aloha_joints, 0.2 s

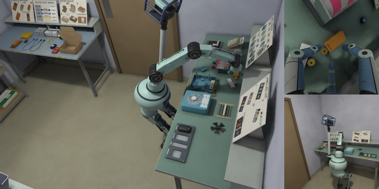R joints -28 42 69 24 51 -21, 517 403 74, -3 44 -90, 83 52 22, 61, tips 0 -38 147, 33 19 146, -33 19 147. Torso joints 196. Base. Camera 849 -1249 1569, -47 53 -71, 85 50 -18
[-0.496, 0.739, 1.204, 0.426, 0.894, -0.371, 0.43, 0.000, -0.038, 0.147, 0.033, 0.019, 0.146, -0.033, 0.019, 0.147, 0.196, 0.000, 0.000, 0.000]

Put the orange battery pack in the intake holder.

[-0.537, 0.795, 1.132, 0.409, 0.896, -0.328, 0.37, 0.000, -0.034, 0.146, 0.028, 0.016, 0.145, -0.028, 0.016, 0.146, 0.196, 0.000, 0.000, 0.000]
